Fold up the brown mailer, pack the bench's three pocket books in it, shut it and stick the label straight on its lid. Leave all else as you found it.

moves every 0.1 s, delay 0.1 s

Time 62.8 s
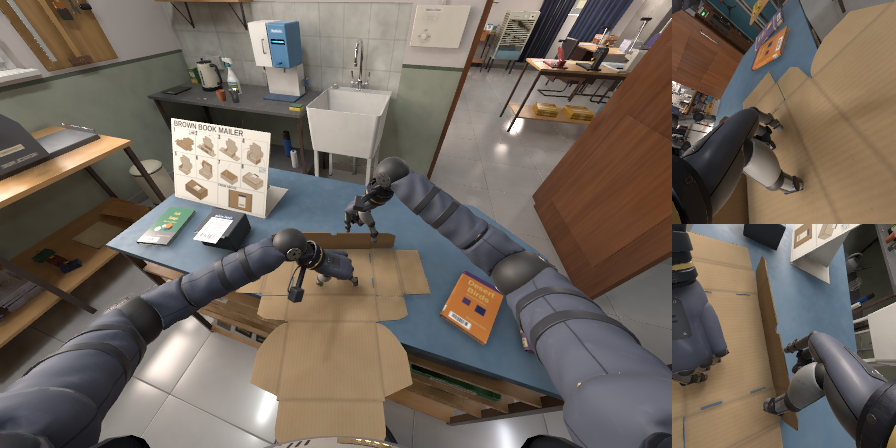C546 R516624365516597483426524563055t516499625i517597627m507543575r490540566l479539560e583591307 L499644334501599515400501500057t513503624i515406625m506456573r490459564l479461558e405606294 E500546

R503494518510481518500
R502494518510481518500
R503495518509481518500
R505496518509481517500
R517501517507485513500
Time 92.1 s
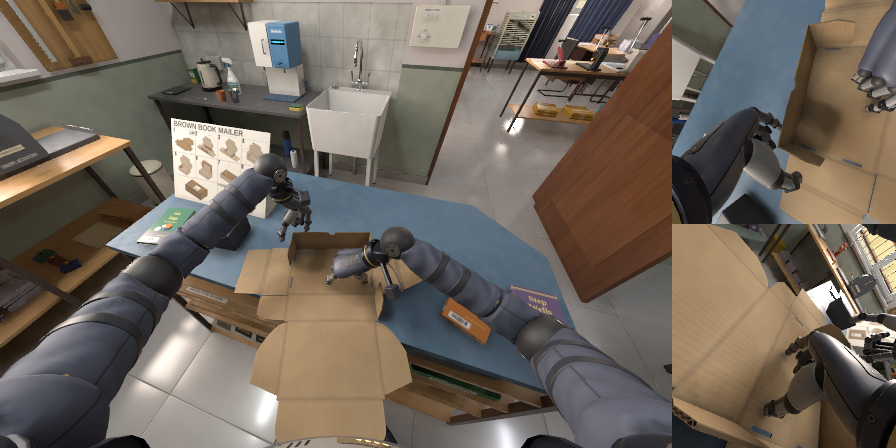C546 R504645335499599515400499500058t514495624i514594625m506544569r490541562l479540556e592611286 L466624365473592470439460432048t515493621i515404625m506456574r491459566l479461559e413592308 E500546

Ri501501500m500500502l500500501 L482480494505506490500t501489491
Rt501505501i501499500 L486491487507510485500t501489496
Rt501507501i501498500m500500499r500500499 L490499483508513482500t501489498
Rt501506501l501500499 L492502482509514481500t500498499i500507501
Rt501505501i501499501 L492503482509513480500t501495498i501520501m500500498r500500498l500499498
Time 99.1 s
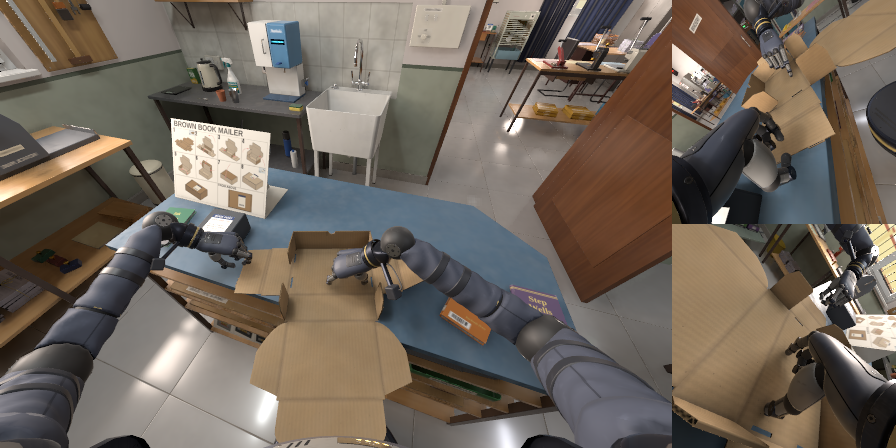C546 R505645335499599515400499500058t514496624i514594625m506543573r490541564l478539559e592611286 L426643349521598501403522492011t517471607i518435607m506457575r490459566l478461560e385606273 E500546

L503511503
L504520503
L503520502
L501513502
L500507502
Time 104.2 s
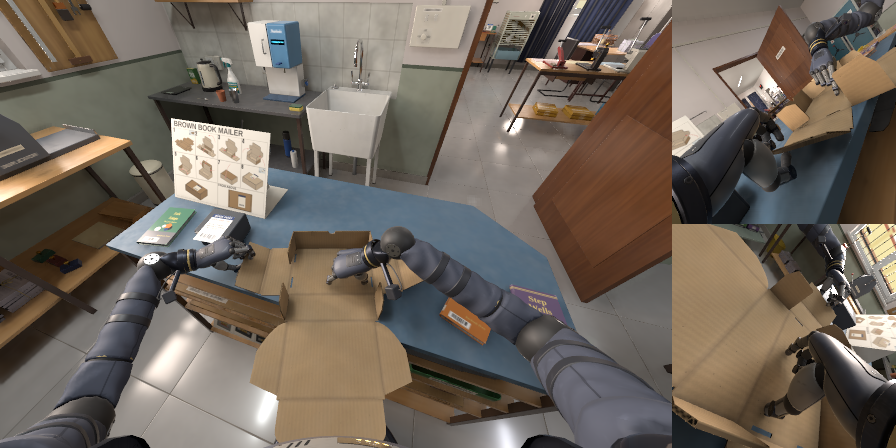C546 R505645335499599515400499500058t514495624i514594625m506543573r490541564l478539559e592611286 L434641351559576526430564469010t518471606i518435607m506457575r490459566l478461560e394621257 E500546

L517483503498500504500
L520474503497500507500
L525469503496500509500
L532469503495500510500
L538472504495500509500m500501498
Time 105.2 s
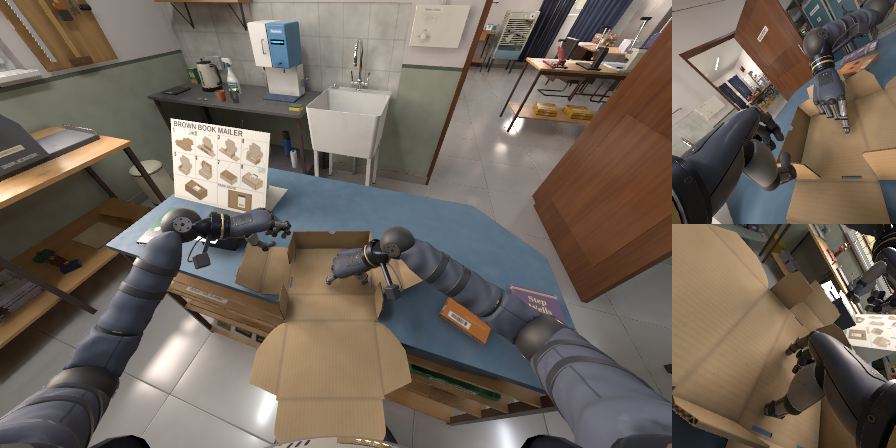C546 R504645335499599515400499500058t514496624i514595625m506543573r490541564l478539559e591611286 L460615350543588519419547465009t518470606i518435607m506457574r490459566l478461560e392615269 E500546

L471473503t500501501
L480484503
L492495502
hold
L500502503
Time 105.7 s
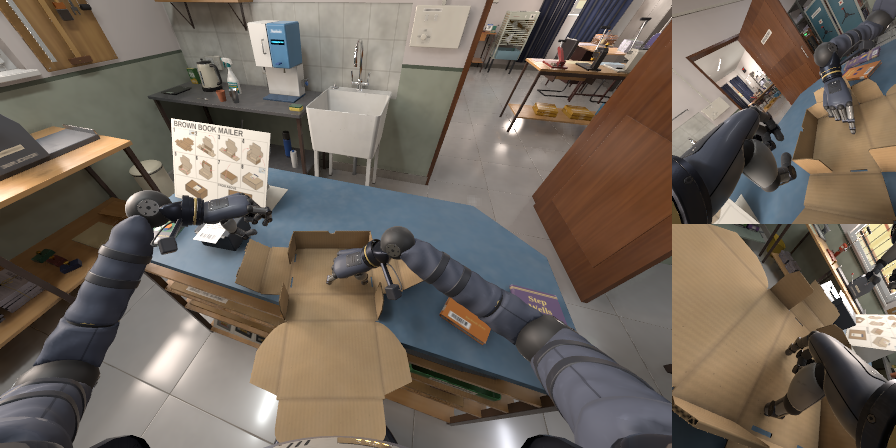C546 R505645335499599515400499500058t514496624i514594625m506543573r490541564l478539559e592611286 L451605350543588519419547465010t518471607i518435607m506457574r490459566l478461560e387610270 E500546

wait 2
L500502503
hold
L500502503
hold
L500502503
hold
R502508502
R501496504498500499500
R496483513493500499500r500500501
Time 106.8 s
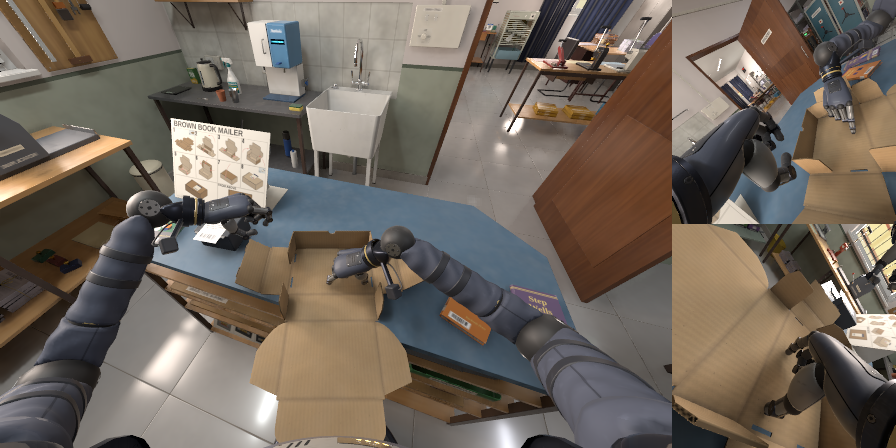C546 R505644335500599514400500500057t514497624i514595625m506543573r490541564l478539559e592610286 L451605350543588519419547465010t518471607i518435607m506457574r490459566l478461560e387610270 E500546

R488473525487501499500i500501500m500500502l501500501
R482472534482500500500i500501500r500499501
R479475539479500500500m500500501
R481479536481500500500r500500501
R489488521489500500500
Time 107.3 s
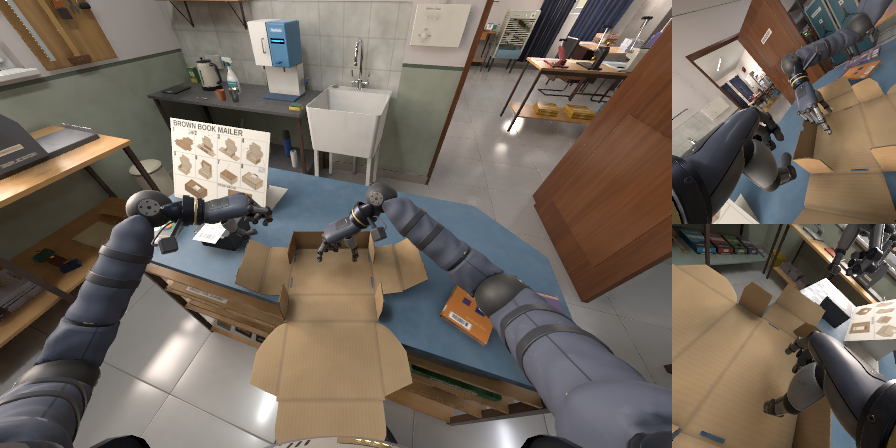C546 R497632349500599485400500500056t515498624i515596625m506543574r490540566l479539560e577602302 L451605350543588518419547465010t518471607i518435607m506457574r490459566l478461560e387610269 E500546

R497496507
hold
hold
hold
hold
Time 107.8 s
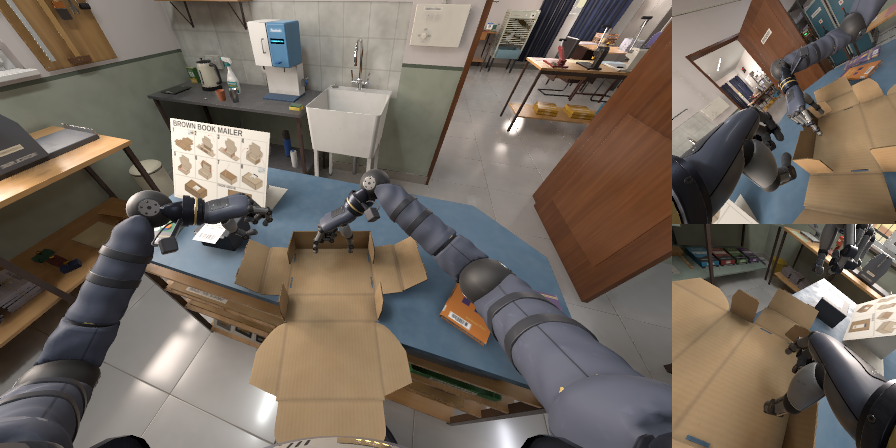C546 R495630353500598479400500500056t515498624i515596625m506543574r490540566l479539560e569597307 L451605350543588518419547465010t518471607i518435607m506457574r490459566l478461560e387610269 E500546

R500501499
R502500497
R502500497
hold
hold
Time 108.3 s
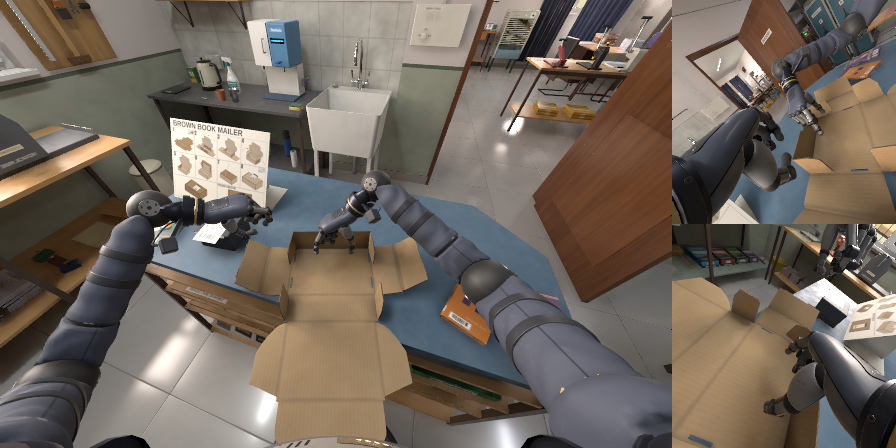C546 R496630352500598480400500500056t515498624i515596625m506543574r490540566l479539560e570598306 L451605350543588518419547465010t518471607i518435607m506457574r490459566l478461560e387610269 E500546

R500500500
Rt500499500i501501500m500500501
Rt500497500i503504500m499502515
Rt500493500i506507500m498515536 L500500500
Rt500492499i507508499m499547546
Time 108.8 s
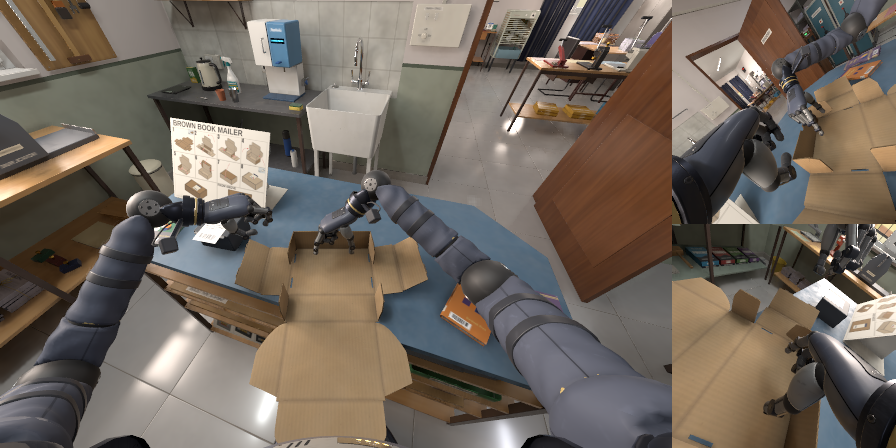C546 R496630352500598479400500500064t515494624i518601625m505546593r490540566l479539560e570598306 L451605350543588518419547465010t518471607i518435607m506457574r490459566l478461560e387610269 E500546

Rt500494499i506505499m501558532
Rm502541512
Rm501521501
Rt500499500
Rm500504500
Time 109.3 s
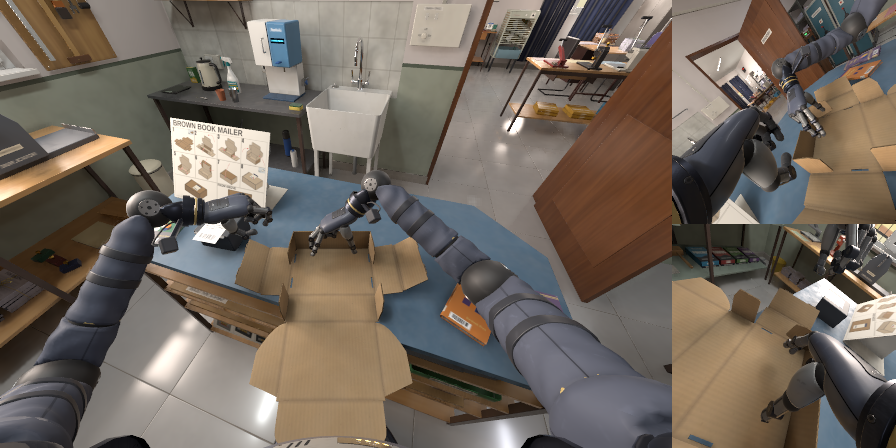C546 R496630352500598479400500500096t515488623i524606624m506604626r490540566l479539560e570598306 L451605350544588518419547465010t518471607i518435607m506457574r490459566l478461560e387610269 E500546

Li500500501
Lt500504505i498494508
Lt500516515i497481516
Lt502530517i498468515
Lt499532510i500469506
Lt498524502
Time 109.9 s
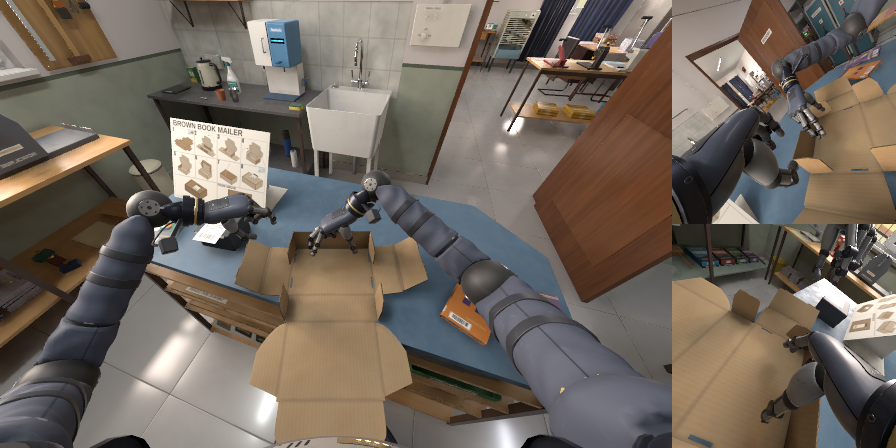C546 R496630352500598479400500500096t515487623i524606624m506606626r490540566l479539560e570598306 L451605350543588518419547465038t518487622i514413624m506457574r490459566l478461560e387610269 E500546

Lt497512498
Lt498505499
Li500499500
hold
hold
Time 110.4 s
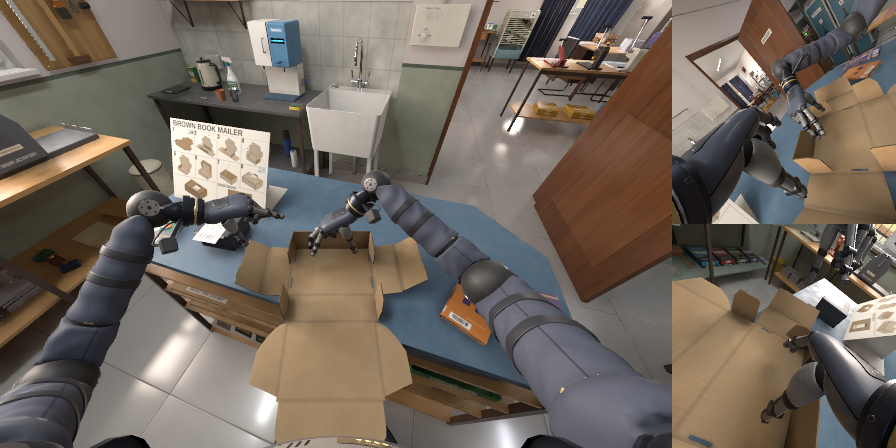C546 R496630352500598479400500500096t515488623i524606624m506606626r490540566l479539560e570598306 L451605350544588518419547465072t515512623i515394624m506457574r490459566l478461560e387610269 E500546

R500499500t500502501i500498501m500499500 L488506484501504499500t500495501i500502500
R500498500t500510502i500490501m500490500 L476511468501509497500t500486502i500509502
R500497499t500512501i500489501m500488500 L470513461501511496500t500485501i500513501
Rt500513501i500488500m500489500 L470513462501512496500t500488500i500515501
Ri500489500m500488500 L471514462501512496500t500490500i500512500
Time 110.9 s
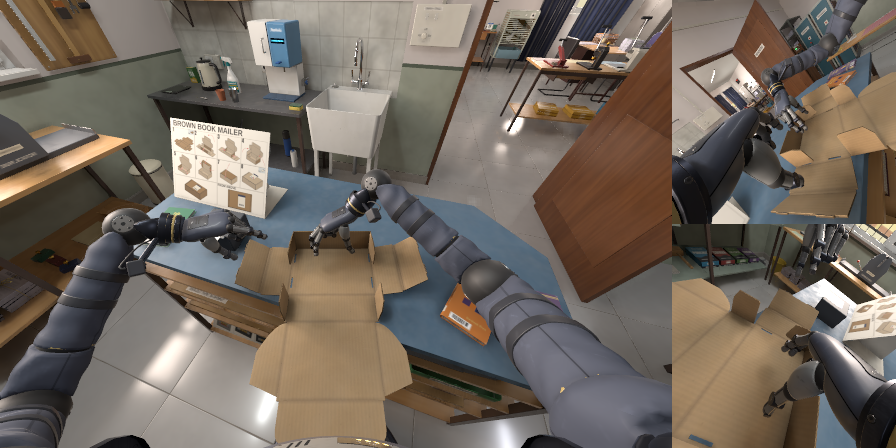C546 R496629352500598480400500500083t515497625i524595626m506596626r490540566l479539560e570598307 L441610338549586514418551475051t515498625i515406625m506457574r490459566l478461560e383610259 E500546

R500502500i500496500m500495500 L473514463501511495500t500488500i500512500
R500506500t500503498i500496500m500495500 L476516463501509495500t500488500i500512500
R500509499t500499500m500497500 L480518464501507494500t500495500i500504500
R500510499t500513500i499490499m500490498r500500498l500500498 L492522466503500490500t501484497i501515498m500500498r500500498l500500498
R500510500t500502500i500499500m500499500r500500499l500499500 L504526469504493487500t500498500i500503500m500499500r500500501l501500500
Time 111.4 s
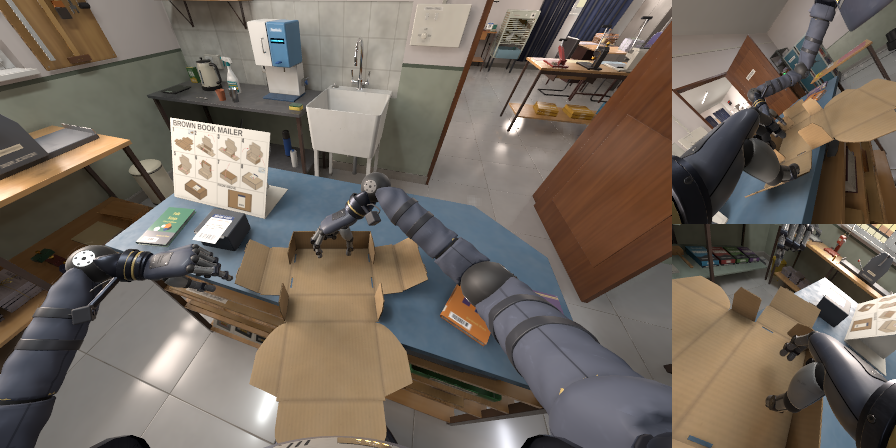C546 R496632352500598479400500500065t515505625i524585626m506586626r490540566l479539560e570598306 L429618318560580509421560489029t515483625i515422625m506457574r490459566l478461560e381612241 E500546

R501511500t501514499i500495500m500495499r500500498l500500499 L512530470505488485500t500496499i500506499r500500501
R501511500t500497499i501504500m500504500r500500501l500500501 L515531471505486485500t499505501i499495501l500500501
R500510500 L517531471505485484500m500500501
R500510500i500504500m500504501 L517531472505484484500
R500511500 L516532475505486486500
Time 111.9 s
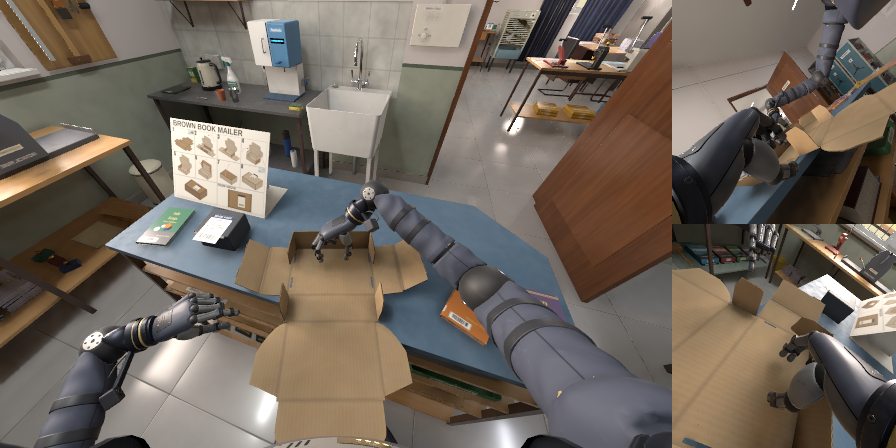C546 R496637352500598479400500500059t515510624i524584625m506585625r490540566l479539560e569600305 L436634303575558533446581480025t515481624i515425626m506456574r490459566l479461560e402623213 E500546

R500510500 L516531479504489488500e542503474
R500509500 L516528486502493492500e523500485
R500508500 L515525493501496496500e507498493
R500508500 L514521498e503500499
R500507500 L516516499e506502501
